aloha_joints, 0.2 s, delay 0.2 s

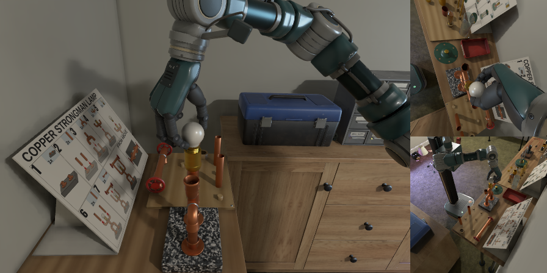R joints 136 30 -123 71 127 -85 -4, 566 -157 1114, -33 -27 -91, 75 51 -42, 36, tips 15 20 125, 22 71 125, 4 72 125, -10 40 66, -21 39 60. Torso joints 575. Base. Camera 592 259 1327, -11 -88 -46, -99 11 3
[2.366, 0.525, -2.142, 1.236, 2.209, -1.486, -0.064, 0.38, 0.015, 0.020, 0.125, 0.022, 0.071, 0.125, 0.004, 0.072, 0.125, -0.010, 0.040, 0.066, -0.021, 0.039, 0.060, 0.575, 0.000, 0.000, 0.000]

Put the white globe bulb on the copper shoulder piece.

[2.392, 0.518, -2.169, 1.274, 2.072, -1.567, 0.875, 0.22, 0.017, 0.031, 0.123, 0.021, 0.063, 0.123, 0.004, 0.071, 0.125, -0.010, 0.040, 0.065, -0.021, 0.039, 0.060, 0.575, 0.000, 0.000, 0.000]
